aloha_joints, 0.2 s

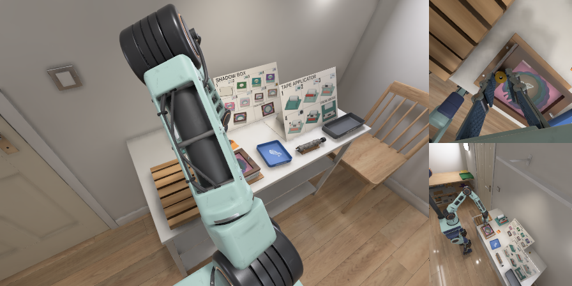R joints -8 42 -35 118 -135 -34 -115, 427 -151 94, 1 0 -100, 83 -55 0, 24. Torso joints 429. Base. Head -29 46. Camera -8 96 766, 61 -33 -72, -48 -88 0
[-0.141, 0.735, -0.612, 2.058, -2.361, -0.587, -2.009, 0.17, 0.429, 0.000, 0.000, 0.000, -0.500, 0.799]

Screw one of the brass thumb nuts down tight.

[-0.222, 0.777, -0.719, 2.059, -2.255, -0.649, -1.602, 0.09, 0.429, 0.000, 0.000, 0.000, -0.500, 0.799]
